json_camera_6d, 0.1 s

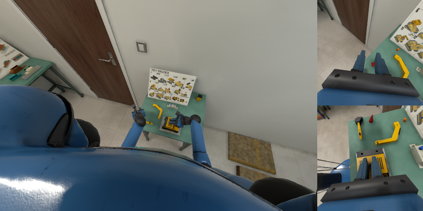R 102 136 887, -67 16 73, 30 -83 47, 14. L -176 37 895, -25 -31 92, 95 -28 16, 30. Base. Camera 934, 0 -50 -87
{"right": {"position": [0.102, 0.136, 0.887], "rotation": [-0.679, -0.531, -0.507, 0.303, -0.832, 0.465], "gripper": 0.014}, "left": {"position": [-0.176, 0.037, 0.895], "rotation": [-0.205, -0.908, -0.366, 0.946, -0.280, 0.164], "gripper": 0.030}, "base": [0.000, 0.000, 0.000]}

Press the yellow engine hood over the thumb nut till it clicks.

{"right": {"position": [0.101, 0.141, 0.896], "rotation": [-0.683, -0.531, -0.502, 0.302, -0.830, 0.468], "gripper": 0.013}, "left": {"position": [-0.175, 0.036, 0.896], "rotation": [-0.205, -0.908, -0.365, 0.946, -0.279, 0.164], "gripper": 0.030}, "base": [0.000, 0.000, 0.000]}
